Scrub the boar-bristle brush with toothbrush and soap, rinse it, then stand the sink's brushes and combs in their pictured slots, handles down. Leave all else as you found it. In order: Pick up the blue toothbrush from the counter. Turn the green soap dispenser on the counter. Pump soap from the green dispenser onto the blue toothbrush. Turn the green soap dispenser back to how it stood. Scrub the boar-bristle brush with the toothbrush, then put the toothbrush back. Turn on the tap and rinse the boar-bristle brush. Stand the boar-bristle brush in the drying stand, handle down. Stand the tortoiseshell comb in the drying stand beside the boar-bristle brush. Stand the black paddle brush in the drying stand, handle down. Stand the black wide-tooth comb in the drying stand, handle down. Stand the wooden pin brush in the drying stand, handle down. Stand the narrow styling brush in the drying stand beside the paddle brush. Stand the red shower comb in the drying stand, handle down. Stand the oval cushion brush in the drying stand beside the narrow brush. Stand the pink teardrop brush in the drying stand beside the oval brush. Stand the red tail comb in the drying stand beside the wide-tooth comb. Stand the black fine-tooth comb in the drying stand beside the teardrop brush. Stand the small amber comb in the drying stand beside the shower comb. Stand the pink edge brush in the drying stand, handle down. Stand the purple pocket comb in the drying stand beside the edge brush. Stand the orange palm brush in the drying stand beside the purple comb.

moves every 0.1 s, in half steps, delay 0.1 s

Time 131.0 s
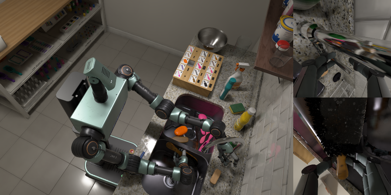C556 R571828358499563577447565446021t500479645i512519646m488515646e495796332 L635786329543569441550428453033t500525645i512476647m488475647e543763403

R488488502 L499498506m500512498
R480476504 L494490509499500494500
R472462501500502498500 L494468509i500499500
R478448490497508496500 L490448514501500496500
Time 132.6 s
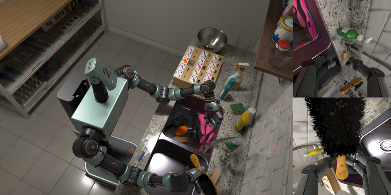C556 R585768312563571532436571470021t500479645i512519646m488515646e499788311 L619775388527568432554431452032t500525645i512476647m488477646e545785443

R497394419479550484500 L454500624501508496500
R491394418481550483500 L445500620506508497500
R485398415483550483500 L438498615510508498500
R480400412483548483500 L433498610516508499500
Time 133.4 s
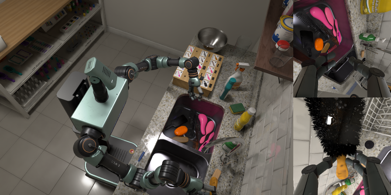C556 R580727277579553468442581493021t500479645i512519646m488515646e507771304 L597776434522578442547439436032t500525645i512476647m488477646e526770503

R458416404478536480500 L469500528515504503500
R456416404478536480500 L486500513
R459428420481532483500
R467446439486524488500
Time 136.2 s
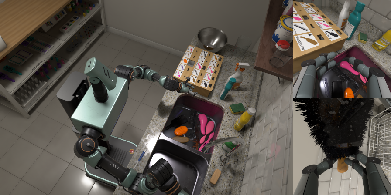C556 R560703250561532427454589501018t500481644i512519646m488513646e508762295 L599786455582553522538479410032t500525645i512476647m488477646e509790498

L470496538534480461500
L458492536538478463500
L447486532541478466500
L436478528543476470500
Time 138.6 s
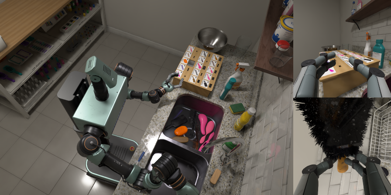C556 R567704258564533430454589500018t500481644i512519646m488513646e514762303 L575778476577488563564508424032t500525645i512476647m488477646e461811471

B495556568
B495556569
B495553566
B496543554
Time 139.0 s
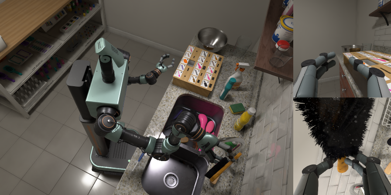C556 R599703315577532445455589489018t500481644i512519646m488513646e535762340 L560779529562489578579507439032t500525645i512476647m488477646e451811494

B497532541
B499517523
B500508511
B503507511
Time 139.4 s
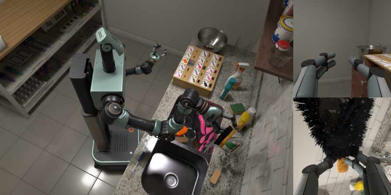C556 R608703343582532453457589484018t500481644i512519646m488513646e544762365 L548780552554489584584507447032t500525645i512476647m488477646e442811508

B506514522
B510524536
B512533548
B514541559
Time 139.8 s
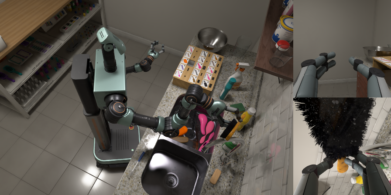C556 R618704358585533460458589482018t500481644i512519646m488513646e550762375 L542778563547488587588507454032t500525645i512476647m488477646e440811512

B515547568
R493496497500500500500 B517551574
R493496497 B517553578
B517554582
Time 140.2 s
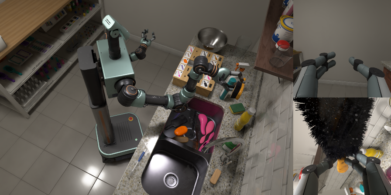C556 R635703413592533477462589474018t500481644i512519646m488513646e565762413 L521779599529489595596507472032t500525645i512476647m488477646e431811528

B517555583
B517553579
B517550574
Ri500475488m500477489 B515546569
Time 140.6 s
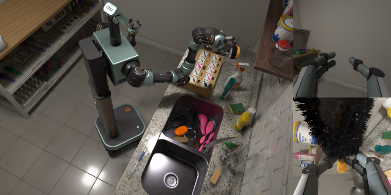C556 R641703480595533499469589465018t500481644i512519646m488513646e573761463 L487779635507489599600507494032t500525645i512476647m488477646e416811544

B514542563
B512535553
B510527541
B507519529
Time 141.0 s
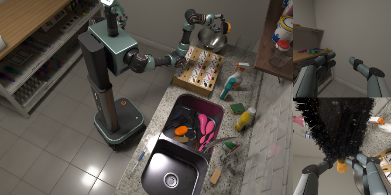C556 R635703529593532515475589461018t500481644i512519646m488513646e571761503 L458779655490489599599507511032t500525645i512476647m488477646e402811554

B504510516
hold
hold
hold
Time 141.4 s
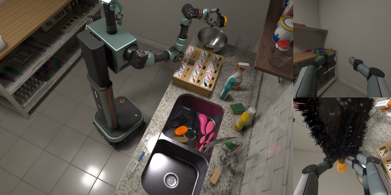C556 R632703539593532518477589460018t500481644i512519646m488513646e569761515 L450779658486489598599507515032t500525645i512476647m488477646e398811556

hold
hold
hold
hold
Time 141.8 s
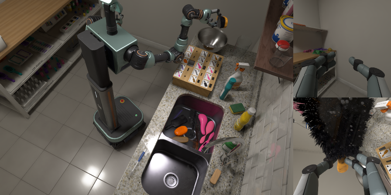C556 R633703539593533519477589460018t500481644i512519646m488513646e569762514 L451779658486489598599507515032t500525645i512476647m488477646e398811556

hold
R514520497489504504500 L496526491491502504500
R529546501475508509500 L491560483481504509500
R548574506460512513500 L485598474470508516500
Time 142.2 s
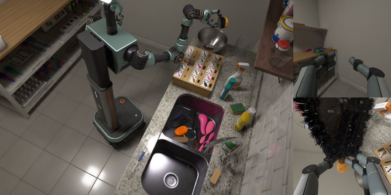C556 R635706539592535515474586456018t500481644i512519646m488513646e569762514 L450783657487493599599510514032t500525645i512476647m488477646e398811555

R558590504450514515500 L482620467464510517500
R562600503444516514500 L481630461461510519500
R560600503442514515500 L483630460463510519500
R557602502442512515500 L481630461463512519500
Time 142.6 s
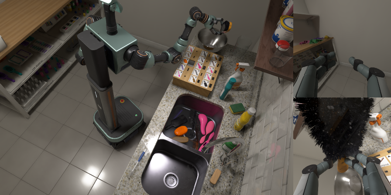C556 R645723539589546495462566436018t500481644i512519646m488513646e565766517 L447804652492512599597523505032t500525645i512476647m488477646e389806545

R555602500440510515500 L480632459462514517500
R553604499439508513500 L478630457462514517500
R551600499441506513500 L478630455462512517500
R542596498447504510500 L478628457462512515500
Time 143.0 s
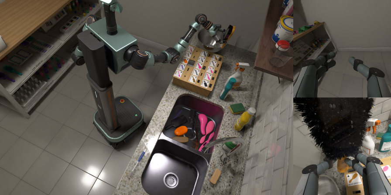C556 R658747538581547465450524417018t500481644i512519646m488513646e563768518 L443835642498539592592536487032t500525645i512476647m488477646e383801540

R534588496457500508500 L478630455462514515500
R518568497474500505500t500523490i500477488m500479490 L475630454464516515500
R506540497492500501500t500518494i500481491m500483493 L473626454466514512500
R498516498 L473626454465514510500
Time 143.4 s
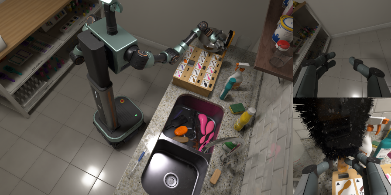C556 R665763538578541453448500414018t500480644i512518645m488513646e562770519 L439863633501561579586541468032t500525645i512476647m488477646e380799540

Rt500522491i500479490m500481491 L471628454465514510500
Rt500527488i500478489m500479490 L471628452465514510500
Rt500528487i500477489m500478489 L471624452467514508500
L471622450467514508500
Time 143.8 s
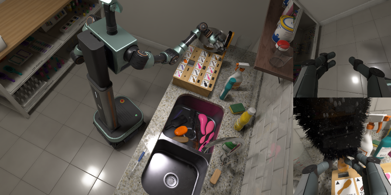C556 R665765538578541453449500414018t500479645i512517645m488512646e561771518 L433890623502578562579537451032t500525645i512476647m488477646e381800542

L469622451467512508500
L468622449469512506500
R498498498 L468620449469510506500
L466618445469510506500
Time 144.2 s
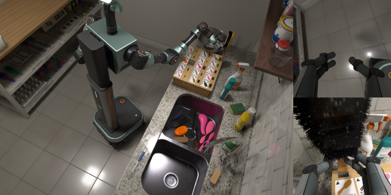C556 R665765538578541453449500414018t500480645i512517645m488512646e561771518 L426916612502590543572529437032t500525645i512476647m488477646e386805547

L466612445470508505500
L466602445473506507500
L470586448477506506500
L475568454479504506500
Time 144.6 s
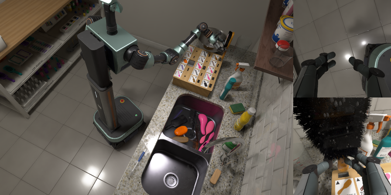C556 R665765538578541453449500414018t500480645i512517645m488512646e561771518 L420939601499597525567519428032t500525645i512476647m488477646e397811555

L476550460483502507500
L485530474489502504500
L491514485
hold
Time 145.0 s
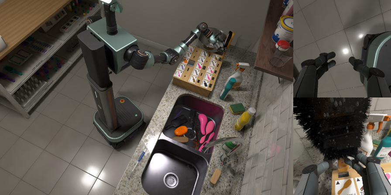C556 R665765538578541453449500414018t500480645i512517645m488512646e561771518 L416948594497599515565514425032t500525645i512476647m488477646e408814564

hold
hold
hold
hold
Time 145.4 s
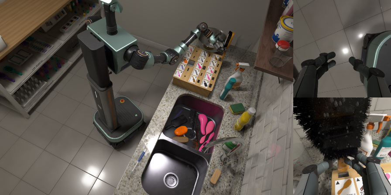C556 R665765538578541453449500414018t500480645i512517645m488512646e561771518 L416948594497599515565513425032t500525645i512476647m488477646e409814564

L500498502
hold
hold
R498498500
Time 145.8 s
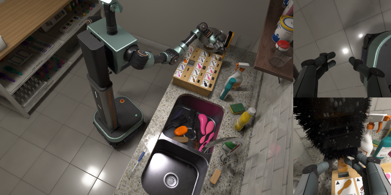C556 R665765538578541453449500414018t500480645i512517645m488512646e561771518 L416948595497599515565513425032t500525645i512476647m488477646e409814564

hold
hold
R495500497502498500500t500528486i500478489
R491504497504496501500
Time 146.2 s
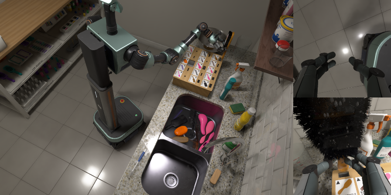C556 R665765538578541453449500414018t500480645i512517645m488512646e561771519 L416948595497599515565513425032t500525645i512476647m488477646e409814564

R491508497506494501500
R492508499504494501500
R494508499502496502500
R496510499
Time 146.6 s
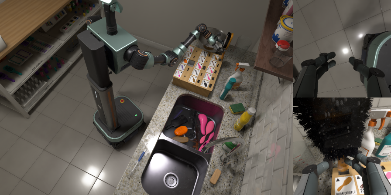C556 R663767538580543458452503412018t500480645i512518645m488512646e560774517 L416948595497599515565513425032t500525645i512476647m488477646e409814564

R498510498
R498510498
R498508498
R498506498
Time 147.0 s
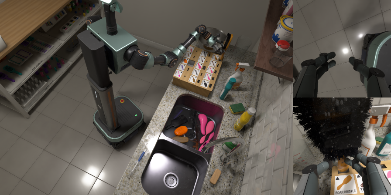C556 R663770538580543458452503412018t500480645i512518645m488512646e560775516 L416948595497599515565513425032t500525645i512476647m488477646e409814564

hold
hold
hold
R498510498
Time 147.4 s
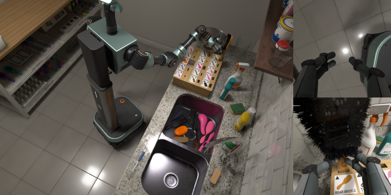C556 R663771538580543458452503412018t500480645i512518645m488512646e560776516 L416948595497599515565513425032t500525645i512476647m488477646e409814564

R498526498
R498546498502502500500
R500552498
R500548500496500501500
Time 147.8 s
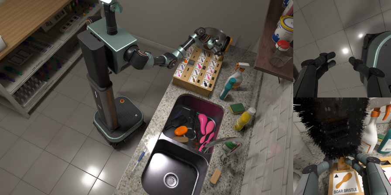C556 R663777538579544458451503413017t500480645i512518645m488513646e559778516 L416948595497599515565513425032t500525645i512476647m488477646e409814564

R500538502491500504500i500479491
R503528506487500506500
R505528505487500508500
R507526503489498506500t500524489i500481492m500477488
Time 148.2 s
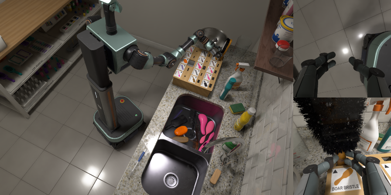C556 R663784540578543455451496413003t500487642i512514643m488502642e558778516 L416948595497599515565513425032t500525645i512476647m488477646e409814564

R508516499491500506500t500521489i500483494m500494498
R506512497t500512494i500489497m500504502
Rt500496500i500502501m500520506
Rt500484503i500511502m500525507
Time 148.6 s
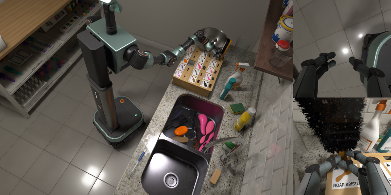C556 R663786541577542452451490413001t500489642i512515644m488498640e558775518 L416948595497599515565513425032t500525645i512476647m488477646e409814564

Rt500481504i500513503m500527506
Rt500484503i500512502m500517503
Ri500505501
Rt500498500
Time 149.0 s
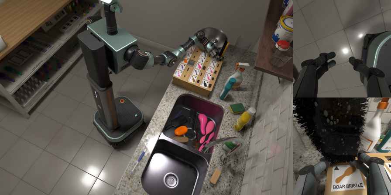C556 R664787540577543452451490413038t500471646i512527646m488525646e559776518 L416948595497599515565513425032t500525645i512476647m488477646e409814564

R498496498t500501500
Rt500502500
Ri500499500
hold
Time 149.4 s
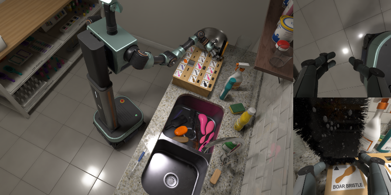C556 R664787540577543452451490413040t500470646i512528647m488527647e559776518 L416948595497599515565513425032t500525645i512476647m488477646e409814564

hold
hold
R487490504
R474482513
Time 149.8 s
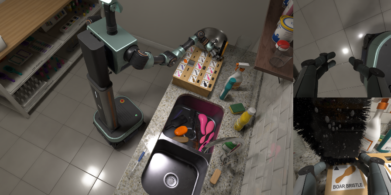C556 R664787540577543452451490413039t500471646i512527647m488527647e559776518 L416948595497599515565513425032t500525645i512476647m488477646e409814564

R460474524500498500500
R450462525502500500500t500497500i500504500m500505500
R447434524511502506500t500494500i500506500m500507500
R454406515525502512500i500506500
